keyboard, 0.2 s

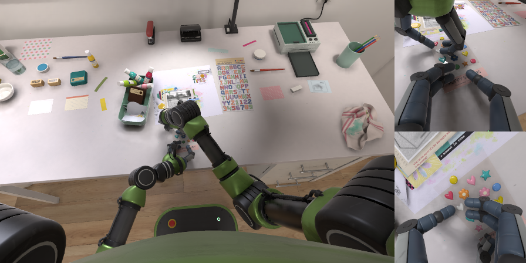R -94 787 402, 4 99 14, 93 1 -36, 15, tips 0 -17 130, 12 16 131, -12 15 131. L -57 770 313, 21 57 80, 97 0 -26, 20, tips 0 19 145, 12 -18 146, -12 -17 146. Camera 1533, 0 90 44, 100 0 0

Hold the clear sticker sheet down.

R> f3 L> z2
